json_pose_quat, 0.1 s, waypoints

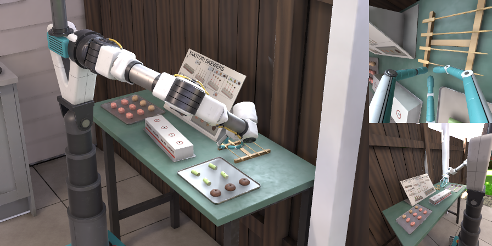R 463 -362 47, 25 59 -77, -47 -62 -63, 15, tips 0 -14 200, 12 7 200, -12 7 200. Base. Camera -903 -1849 1156, 55 71 -45, 79 -62 -1
{"arm": {"position": [0.463, -0.362, 0.047], "rotation": [0.340, -0.898, 0.277, -0.036], "gripper": 0.015, "thumb": [0.000, -0.014, 0.200], "index": [0.012, 0.007, 0.200], "middle": [-0.012, 0.007, 0.200]}, "base": [0.000, 0.000, 0.000]}

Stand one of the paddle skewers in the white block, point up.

{"arm": {"position": [0.482, -0.365, 0.027], "rotation": [0.340, -0.897, 0.282, -0.034], "gripper": 0.014}, "base": [0.000, 0.000, -0.001]}
